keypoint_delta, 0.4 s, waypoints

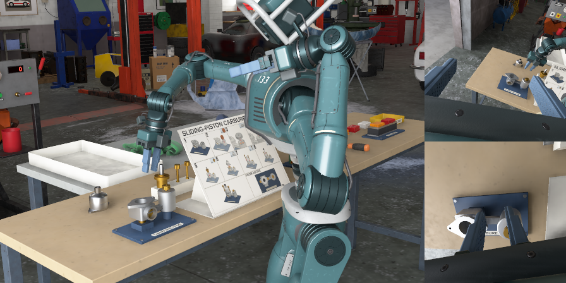R -205 495 1680, -18 98 -4, 59 14 80, 29. L 74 147 1244, -86 29 42, 46 6 89, 110. Base. Camera 659, -1 24 97, 100 2 0

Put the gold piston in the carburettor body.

R455501563486494496452490513 L500500500 B500500500
